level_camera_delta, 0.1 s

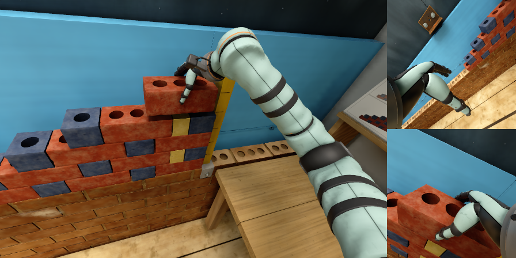R -7 249 432, -42 91 2, -24 -13 96, 81, tips 11 -4 104, 17 91 101, 2 90 105. L -478 114 -125, 0 100 0, 35 0 -94, 81, tips 13 10 103, 18 -89 104, 3 -90 105. Base. Head -22 23. Camera 1188, 9 67 74, 99 -13 0

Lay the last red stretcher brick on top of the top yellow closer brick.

R505500510501500500486t503532499i500480504m501485501 L500499498500500500500
